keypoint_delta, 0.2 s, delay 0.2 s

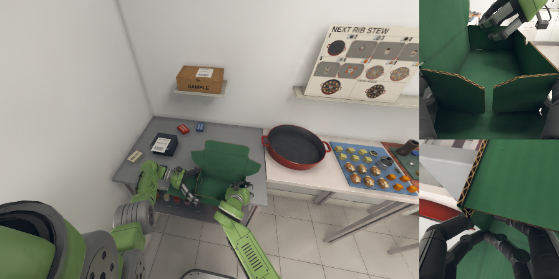R 149 687 360, 35 62 71, -93 28 22, 9, tips 18 -14 146, 18 11 142, -18 -2 144, -18 -14 145. L -37 720 387, 95 25 -18, -19 0 -98, 126, tips 19 81 142, 18 -81 142, -18 -77 144, -18 80 143. Base. Camera 753, 0 72 69, 100 0 0

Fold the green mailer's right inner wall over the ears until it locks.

R500490503502506494493507497t500497500i500503500m500503500r500498500 L502501499499500500500501500t500502499i500499500m500501501r500499501 B500500500
